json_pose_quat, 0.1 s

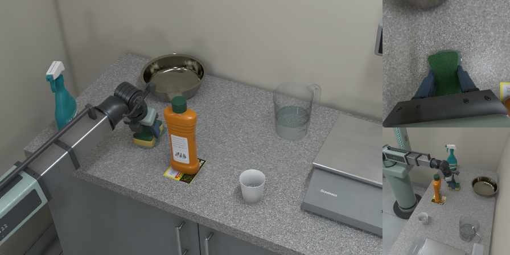R 177 774 893, -6 38 -92, 99 15 0, 51. Camera 1084 -428 2189, -40 64 -65, 88 48 -6
{"arm": {"position": [0.177, 0.774, 0.893], "rotation": [0.150, -0.639, -0.743, -0.129], "gripper": 0.051}}

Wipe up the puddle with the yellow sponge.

{"arm": {"position": [0.180, 0.780, 0.892], "rotation": [0.149, -0.638, -0.744, -0.128], "gripper": 0.049}}
